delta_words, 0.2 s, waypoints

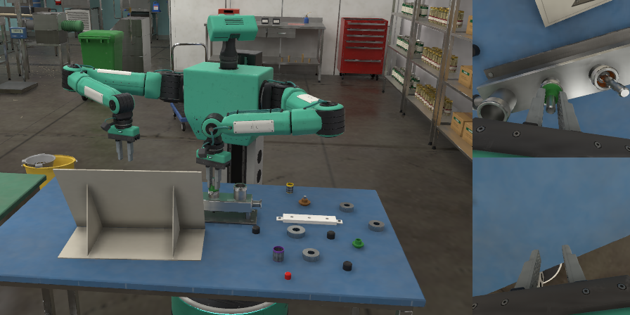R -409 663 1793, 1 100 0, -93 1 36, 33. L -65 675 1571, 0 100 -1, -86 0 51, 19. Base. Camera 1634, 1 34 94, 100 -2 0

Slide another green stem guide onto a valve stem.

R right 0 tipaway 0 L tipaway 0 open 23 B500500500
